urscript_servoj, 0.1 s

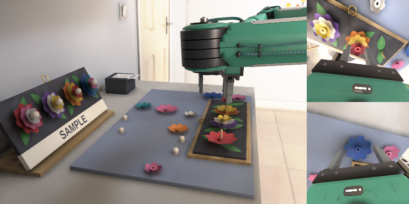R joints 84 61 -98 116 -99 79 -58, 506 -305 45, 0 1 -100, -92 -39 0, 92. L joints 86 11 -93 109 85 -88 113, 432 -63 97, -1 1 -100, 25 -97 -1, 41. Torso joints 592. Base. Camera 390 943 418, 28 -90 -33, -96 -29 -2
servoj([1.4625, 1.0719, -1.7043, 2.0161, -1.7203, 1.3804, -1.0102]) # right
rq_move(41) # right
servoj([1.5031, 0.1895, -1.6251, 1.9094, 1.4879, -1.5350, 1.9789]) # left
rq_move(160) # left
set_torso([0.592])
set_base([0.000, 0.000, 0.0000])

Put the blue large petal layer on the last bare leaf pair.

servoj([1.4620, 1.0683, -1.7041, 2.0163, -1.7210, 1.3808, -1.0066]) # right
servoj([1.5034, 0.1939, -1.6249, 1.9115, 1.4879, -1.5350, 1.9767]) # left
rq_move(169) # left
set_base([0.000, 0.000, -0.0001])
